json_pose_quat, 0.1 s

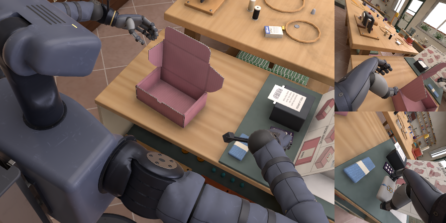R 476 -402 877, 6 -31 -95, 99 11 3, 75, tips 15 2 125, 23 92 126, 6 93 126, -10 40 58, -21 39 53. L 669 175 942, -25 -88 -40, -97 24 8, 52, tips 15 -14 124, 21 -80 126, 4 -81 126, -12 -81 122, -27 -83 109. Base. Camera -187 -395 1800, 54 30 -78, 52 -86 3
{"right": {"position": [0.476, -0.402, 0.877], "rotation": [0.128, 0.662, 0.733, -0.093], "gripper": 0.075, "thumb": [0.015, 0.002, 0.125], "index": [0.023, 0.092, 0.126], "middle": [0.006, 0.093, 0.126], "ring": [-0.010, 0.040, 0.058], "little": [-0.021, 0.039, 0.053]}, "left": {"position": [0.669, 0.175, 0.942], "rotation": [0.453, 0.532, -0.644, 0.312], "gripper": 0.052, "thumb": [0.015, -0.014, 0.124], "index": [0.021, -0.080, 0.126], "middle": [0.004, -0.081, 0.126], "ring": [-0.012, -0.081, 0.122], "little": [-0.027, -0.083, 0.109]}, "base": [0.000, 0.000, 0.000]}

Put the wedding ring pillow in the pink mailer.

{"right": {"position": [0.473, -0.376, 0.883], "rotation": [0.133, 0.623, 0.766, -0.087], "gripper": 0.060, "thumb": [0.015, 0.009, 0.126], "index": [0.023, 0.088, 0.126], "middle": [0.006, 0.090, 0.126], "little": [-0.021, 0.040, 0.052]}, "left": {"position": [0.669, 0.176, 0.942], "index": [0.021, -0.079, 0.126]}}
